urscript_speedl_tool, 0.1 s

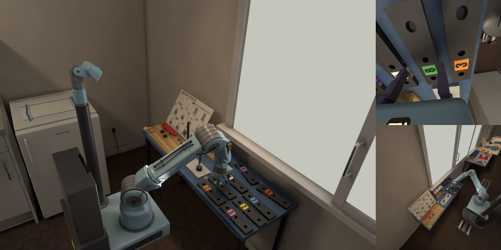R 208 1051 1157, 0 100 0, -84 -1 -55, 64. Base. Camera 1108, 2 50 86, 100 -3 0

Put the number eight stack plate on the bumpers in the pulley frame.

speedl(in_tool([-0.008, 0.004, 0.069, 0.00, 0.00, 0.00]), a=5)
rq_move(29)
set_base([0.000, 0.000, 0.00])
